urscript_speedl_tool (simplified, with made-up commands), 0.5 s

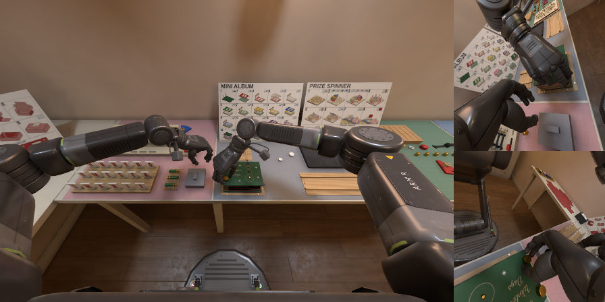R -2 523 318, 0 100 0, -83 0 -56, 23, tips 15 28 124, 23 66 125, 6 66 125, -10 40 66, -21 39 60. L -102 487 378, 0 100 0, -87 0 -50, 28, tips 15 -25 125, 24 -68 125, 6 -68 126, -10 -40 66, -21 -39 59. Base. Head 0 47. Camera 602, 0 75 66, 100 0 0

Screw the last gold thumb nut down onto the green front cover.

right: speedl(in_tool([-0.002, 0.001, -0.003, -0.01, -0.01, -2.05]), a=5)
right: rq_move(193)
right: set_thumb([0.000, 0.000, 0.000])
right: set_index([0.000, 0.000, 0.000])
right: set_middle([0.000, 0.000, 0.000])
right: set_ring([0.000, 0.000, 0.000])
right: set_little([0.000, 0.000, 0.000])
left: speedl(in_tool([-0.001, 0.001, 0.000, 0.00, 0.00, 0.00]), a=5)
left: rq_move(182)
left: set_thumb([0.000, 0.000, 0.000])
left: set_index([0.000, 0.000, 0.000])
left: set_middle([0.000, 0.000, 0.000])
left: set_ring([0.000, 0.000, 0.000])
left: set_little([0.000, 0.000, 0.000])
set_base([0.000, 0.000, 0.000])
set_head([0.00, 0.00])
